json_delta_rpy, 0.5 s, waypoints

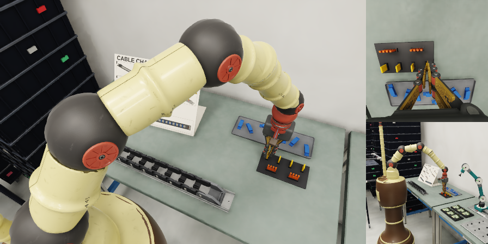R 613 -336 43, 0 1 -100, 0 100 1, 3. Base. Camera 37 -313 824, 56 35 -75, 45 -89 -8

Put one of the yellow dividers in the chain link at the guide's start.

{"arm": {"position": {"x": -26.9, "y": 53.6, "z": 50.0}, "rotation": {"roll": -0.1, "pitch": -0.1, "yaw": 0.0}, "grip": 0.00}}
